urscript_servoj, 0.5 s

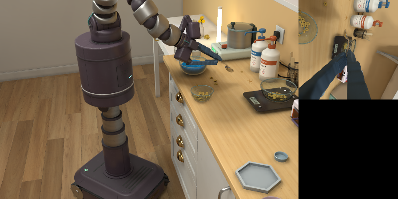R joints 27 13 1 25 74 18 -61, 663 -16 208, 55 62 -56, 10 62 78, 3. Torso joints 272. Camera 1255 -1300 831, -52 69 -50, 82 57 -5
servoj([0.4739, 0.2262, 0.0181, 0.4418, 1.2913, 0.3226, -1.0669])
rq_move(248)
set_torso([0.272])

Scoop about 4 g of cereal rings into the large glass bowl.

servoj([0.5677, 0.2931, 0.0550, 0.3616, 1.0693, 0.4360, -1.7163])
rq_move(255)
